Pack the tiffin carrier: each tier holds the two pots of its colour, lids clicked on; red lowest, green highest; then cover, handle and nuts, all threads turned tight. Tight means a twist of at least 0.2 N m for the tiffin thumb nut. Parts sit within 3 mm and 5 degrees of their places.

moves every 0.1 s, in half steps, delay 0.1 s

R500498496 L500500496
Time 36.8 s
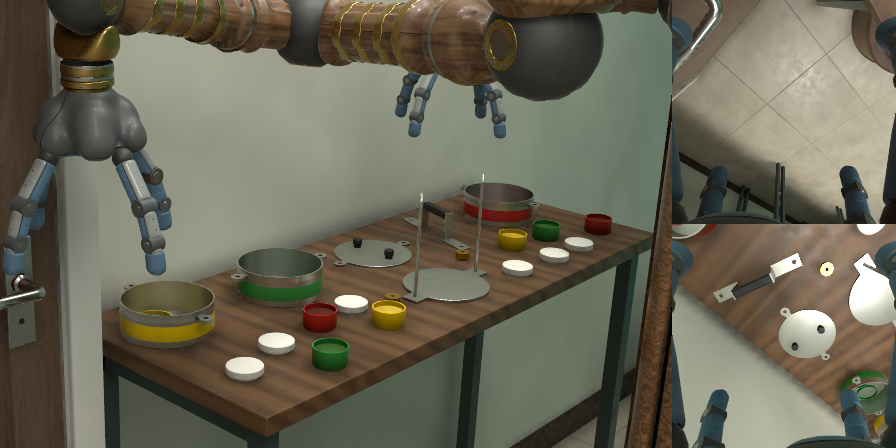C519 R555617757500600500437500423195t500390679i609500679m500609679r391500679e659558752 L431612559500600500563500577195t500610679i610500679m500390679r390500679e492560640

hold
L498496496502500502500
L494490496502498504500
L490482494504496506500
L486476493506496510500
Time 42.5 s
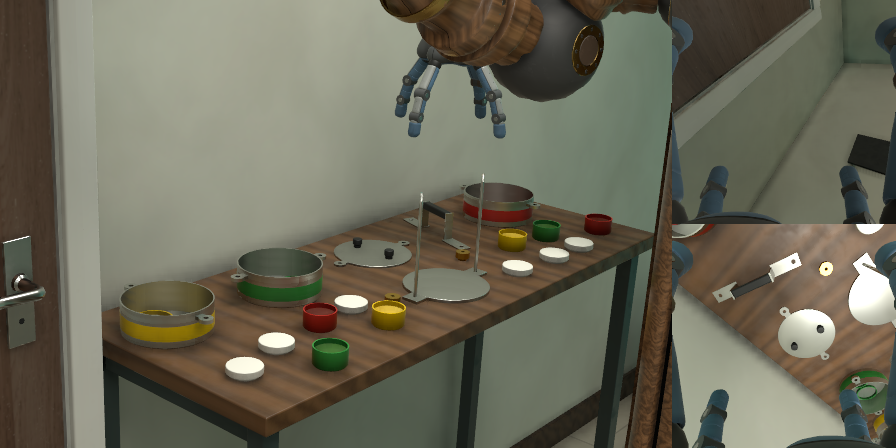C519 R555617757500600500437500423195t500390679i609500679m500609679r391500679e659558752 L432409526404487475516548414195t500610679i610500679m500390679r390500679e480501485

L472542493485494481500e529492475
L476540489487494480500e527492477
L479538487489496482500e525492481
L481536485491496482500e523492483
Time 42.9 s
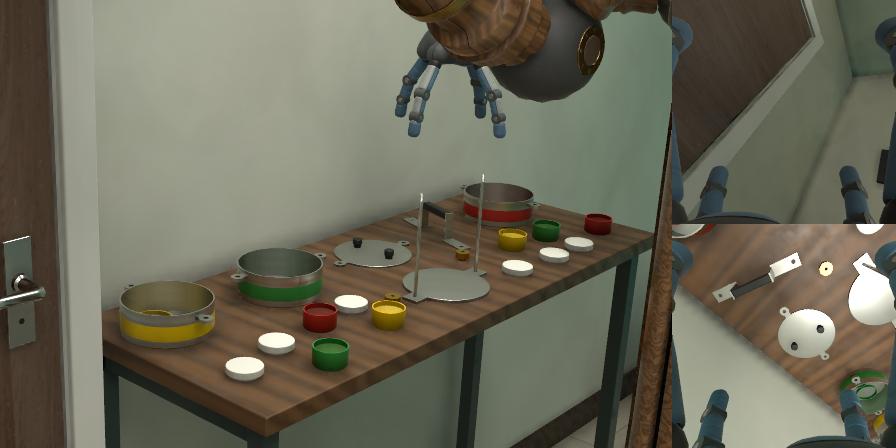C519 R555617757500600500437500423195t500390679i609500679m500609679r391500679e659558752 L425420524404499470528534410195t500610679i610500679m500390679r390500679e488499477

L483534485493494484500e521492485
L487530484493496486500e520492487
L489528484493496486500e518496487
L491524484496496488500e514496491
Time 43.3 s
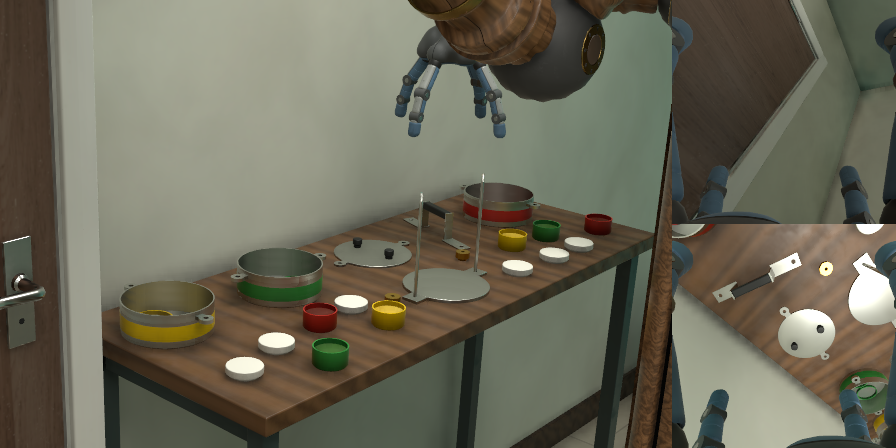C519 R555617757500600500437500423195t500390679i609500679m500609679r391500679e659558752 L421427521406507467534526410195t500610679i610500679m500390679r390500679e492498474

L491522486496498490500e512496494
L496516490498498492500e510494496
L498512490498498494500e506496498
L500508492498498496500e504498498
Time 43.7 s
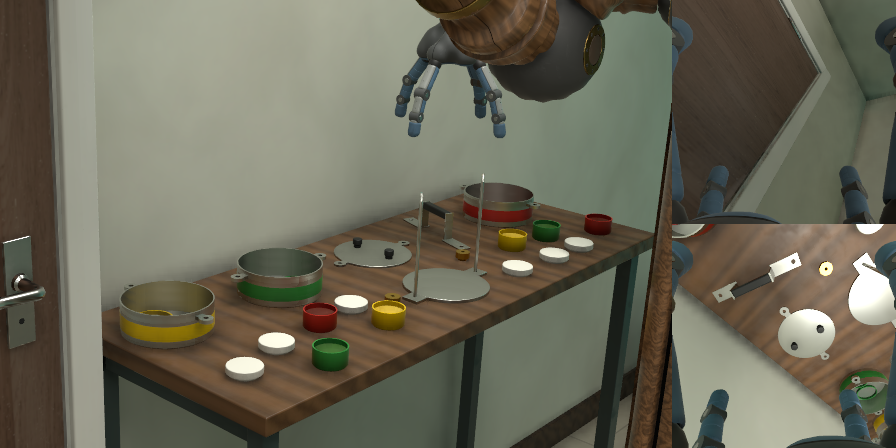C519 R555617757500600500437500423195t500390679i609500679m500609679r391500679e659558752 L419431519407512464538521410195t500610679i610500679m500390679r390500679e496497472

L502506496
hold
hold
hold
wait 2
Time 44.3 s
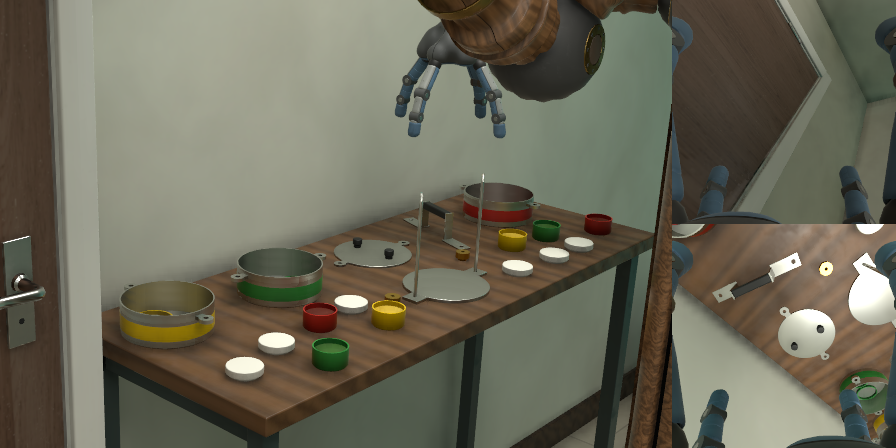C519 R555617757500600500437500423195t500390679i609500679m500609679r391500679e659558752 L419433518408513464538520410195t500610679i610500679m500390679r390500679e496497471

L506496498
hold
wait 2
L502504498
L494518504502502496500e498504500
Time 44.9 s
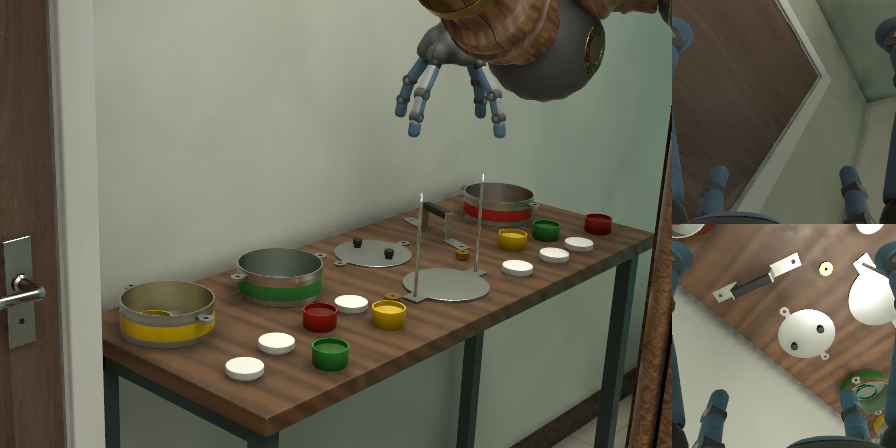C519 R555617757500600500437500423195t500390679i609500679m500609679r391500679e659558752 L419432518408513464538520410195t500610679i610500679m500390679r390500679e496497471

L482542511502504492500e496508498
L469570519503506486500e494516494
L459600526505508480500e492522492
L455628530507508476500e490530490
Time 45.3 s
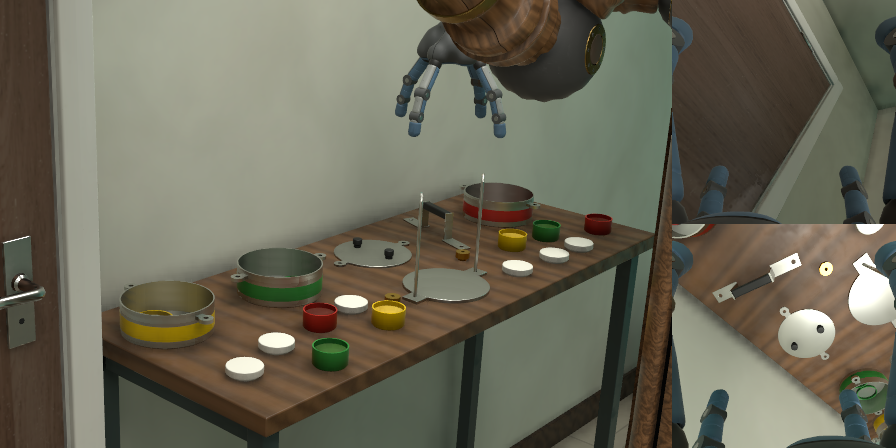C519 R555617757500600500437500423195t500390679i609500679m500609679r391500679e659558752 L413445522408522467537518409195t500610679i610500679m500390679r390500679e496500469

L455656536509508470500e490536488
L464682539513510463500e489542486
L476704541516510459500e491546484
L494720542518508453500e491550484
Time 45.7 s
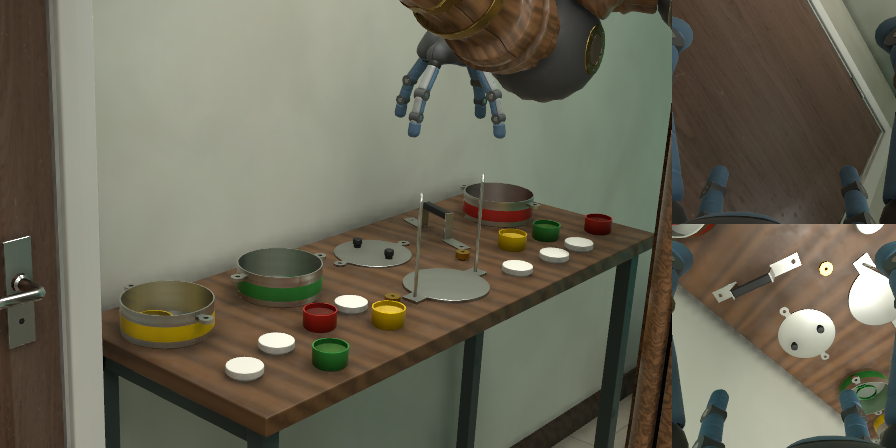C519 R555617757500600500437500423195t500390679i609500679m500609679r391500679e659558752 L405477530413541474536517408195t500610679i610500679m500390679r390500679e495507467

L514730541520506449500e489554486
L538732541520504445500e489558486
L560726538520500443500e493554486
L579712535520498443500e496554488
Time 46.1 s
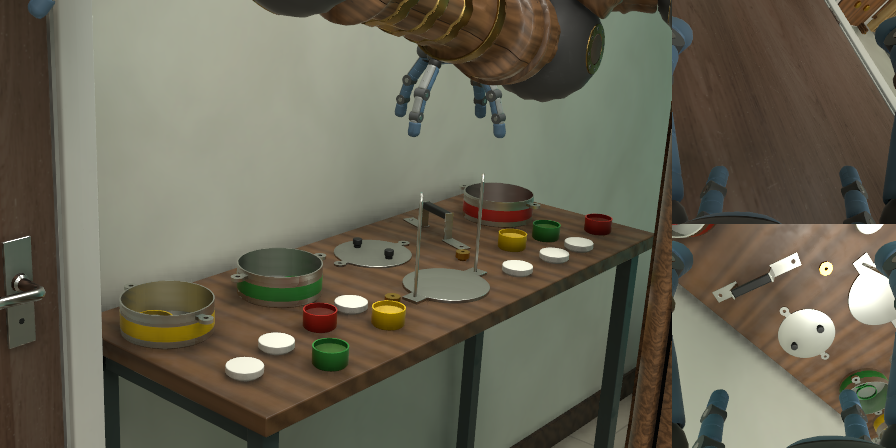C519 R555617757500600500437500423195t500390679i609500679m500609679r391500679e659558752 L407530539433572484539516409195t500610679i610500679m500390679r390500679e493519462

L595692532518496443500e496550490
L605668530516494447500e496550492
L607640526514492451500e496548494
L603614522512492455500e498544494
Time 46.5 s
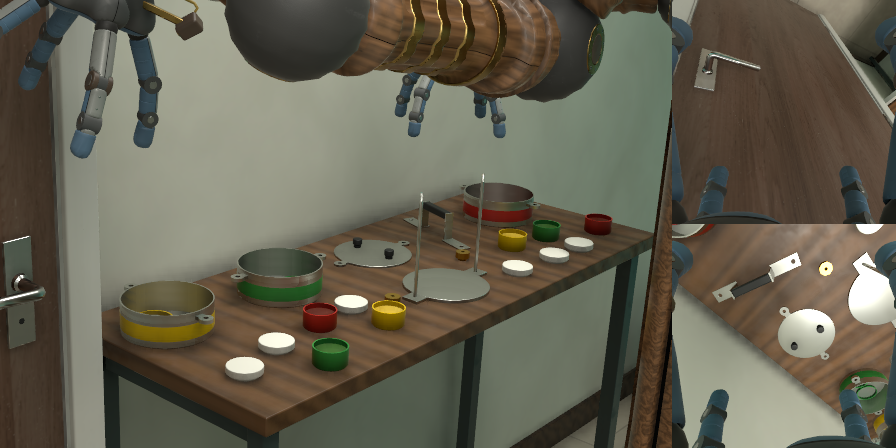C519 R555617757500600500437500423195t500390679i609500679m500609679r391500679e659558752 L428574547467594494548511413195t500610679i610500679m500390679r390500679e494531459

L591586518508494462500e496532498
L573562513507494470500e496526500
L550540508505496480500e498518500
L528520505502498488500
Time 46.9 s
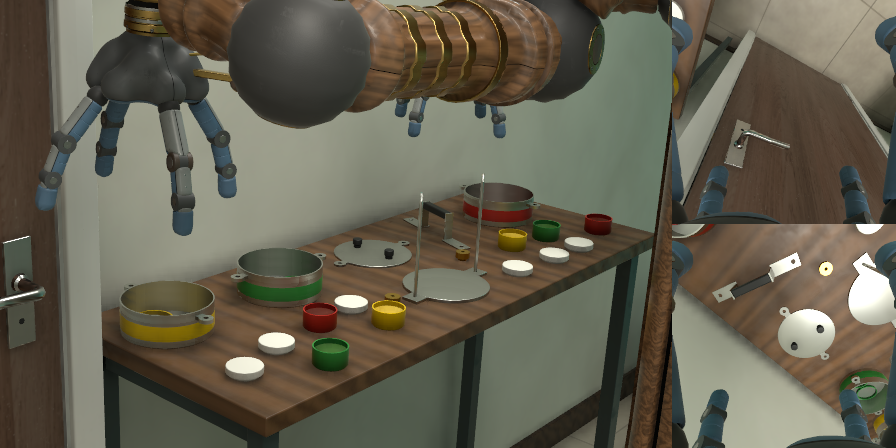C519 R555617757500600500437500423195t500390679i609500679m500609679r391500679e659558752 L449596552495600499555502417195t500610679i610500679m500390679r390500679e494538458

L512504502
hold
hold
hold
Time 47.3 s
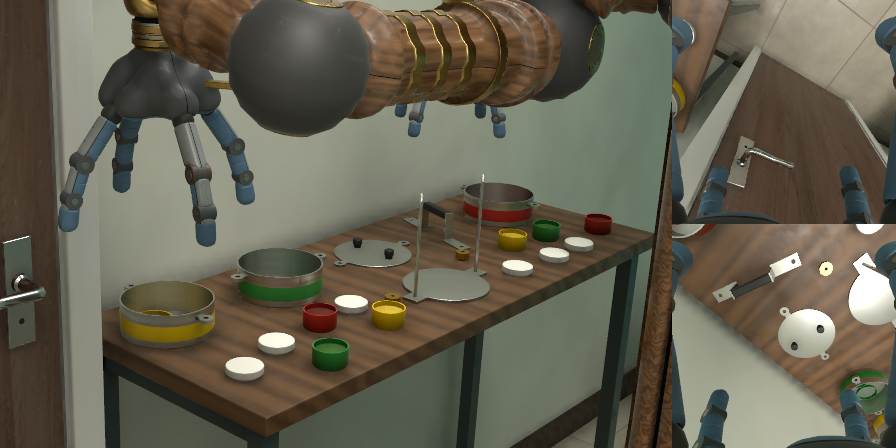C519 R555617757500600500437500423195t500390679i609500679m500609679r391500679e659558752 L452598553500600500556500417195t500610679i610500679m500390679r390500679e494539458

hold
hold
L500498498
hold
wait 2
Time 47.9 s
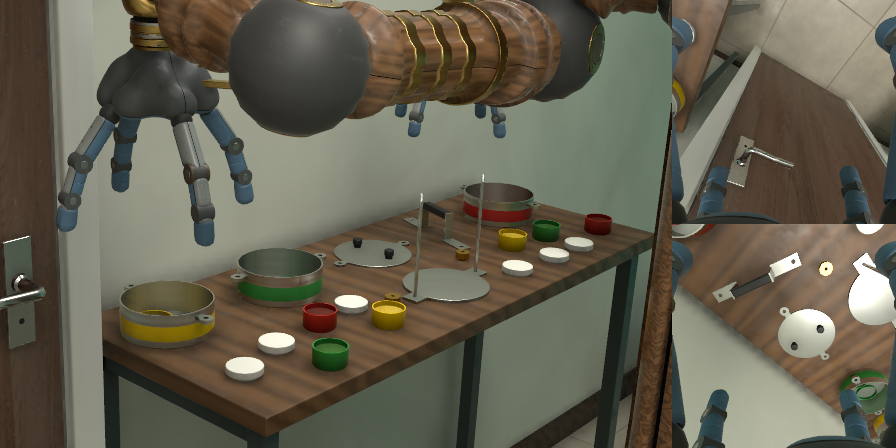C519 R555617757500600500437500423195t500390679i609500679m500609679r391500679e659558752 L452598553500600500556500417195t500610679i610500679m500390679r390500679e494539458

R508498498t500506500i494500500m500494500r506500500
R514500495t500512500i489500500m500489500r511500500
R524508493500502500500t500511500i489500500m500489500r511500500
R532516491500504500500t500509500i489500500m500489500r511500500
R537524486500510500500t500506500i489500500m500489500r511500500
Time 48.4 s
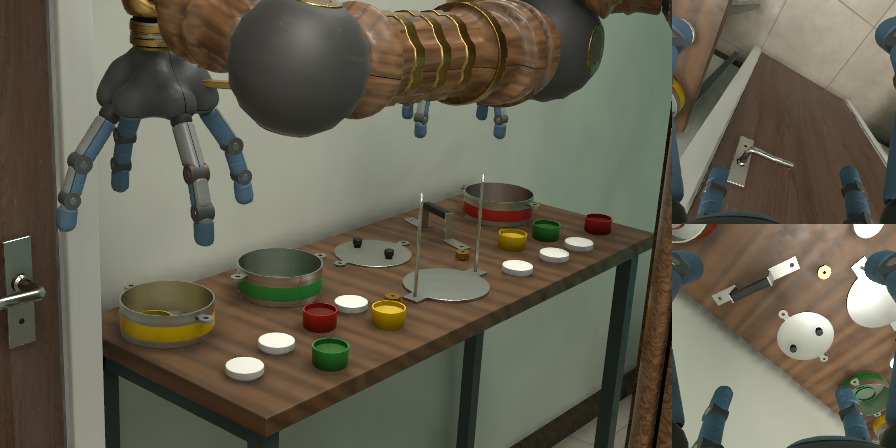C519 R559618756500600500436500423176t500402679i598500679m500598679r402500679e663560751 L452598552500600500556500417195t500610679i610500679m500390679r390500679e494539458

R543532486500516500500t500505500i489500500m500489500r511500500
R549538484500520500500t500505500i489500500m500489500r511500500
R553542482500524500500t500507500i489500500m500489500r511500500e551528478
R555544484500526500500t500508500i489500500m500489500r511500500e551526476
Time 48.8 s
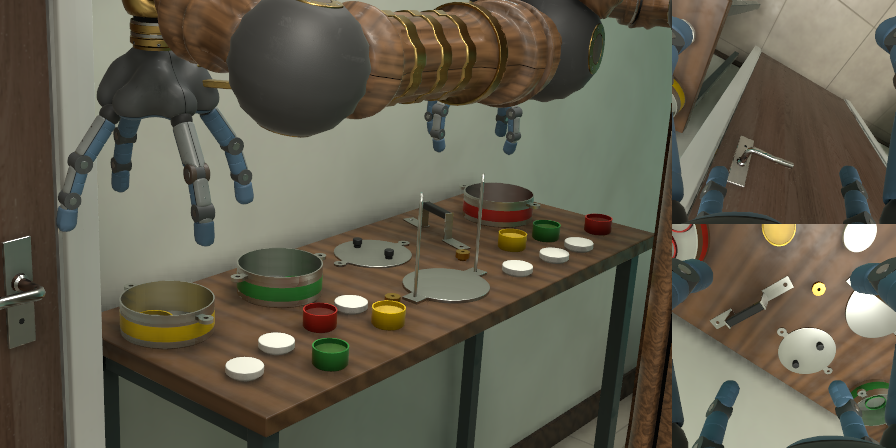C519 R567625753500600500428500431158t500409679i586500679m500586679r414500679e671564748 L452598553500600500556500417195t500610679i610500679m500390679r390500679e494539458

R555546482500528500500t500508500i489500500m500489500r511500500e547528474
R553546482500530500500t500508500i489500500m500489500r511500500
R553546484500532500500t500509500i489500500m500489500r511500500
R553548484498532500500t500509500i488500500m500488500r512500500
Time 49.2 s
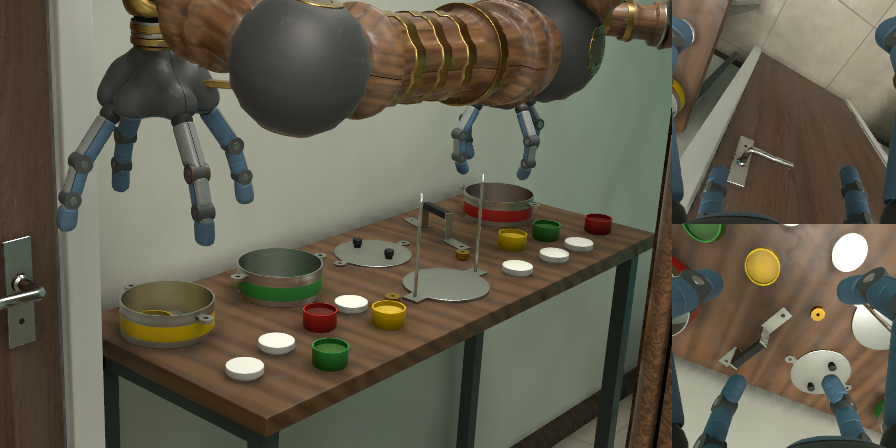C519 R579635749500600501415500448135t500418679i573500679m500573679r427500679e683571742 L452598553500600500556500417195t500610679i610500679m500390679r390500679e494539458

R553548482498530500500t500509500i488500500m500488500r512500500
R553548482500528500500t500509500i488500500m500488500r512500500
R551548482500528498500t500511500i487500500m500487500r513500500
R549548484500526498500t500512500i488500500m500488500r512500500
